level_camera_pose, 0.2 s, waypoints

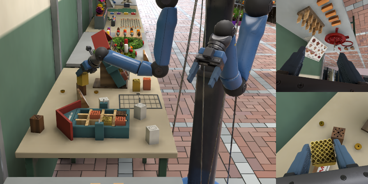R -309 616 1869, -57 65 50, 67 0 75, 52. L 230 391 1123, -43 71 -56, 79 0 -61, 72. Base. Camera 797, 1 36 93, 100 -2 0
R423654717443565550567500575052 L558598531457571444579500439072 B500500500

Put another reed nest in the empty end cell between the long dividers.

R424654702437565543556500583048
